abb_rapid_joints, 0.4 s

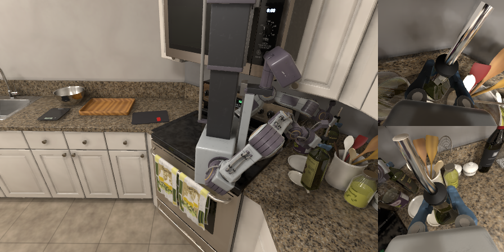R joints 152 10 71 105 55 8 -6, 443 21 303, 86 28 -42, 31 -95 1, 23. L joints 144 18 31 78 55 8 -8, 585 329 268, 77 48 -42, 53 -85 -1, 25. Torso joints 455. Base. Camera 82 -824 794, -24 84 -50, 96 28 1
T_ROB_R: MoveAbsJ [151.8,9.8,70.8,104.5,55.1,7.9,-6.3], vmax, fine, tool0;
T_ROB_R: g_MoveTo 23.2;
T_ROB_L: MoveAbsJ [143.6,18.0,31.4,78.1,55.2,8.5,-8.2], vmax, fine, tool0;
T_ROB_L: g_MoveTo 24.7;
Set_torso [455.2];
Set_base [0.0,0.0,0.0];

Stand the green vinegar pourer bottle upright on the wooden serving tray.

T_ROB_R: MoveAbsJ [151.9,9.8,70.8,104.2,55.2,7.7,-6.5], vmax, fine, tool0;
T_ROB_R: g_MoveTo 0.3;
T_ROB_L: MoveAbsJ [154.9,21.2,38.7,98.6,64.3,10.3,-0.4], vmax, fine, tool0;
T_ROB_L: g_MoveTo 0.0;
Set_base [-0.1,-0.1,0.0];
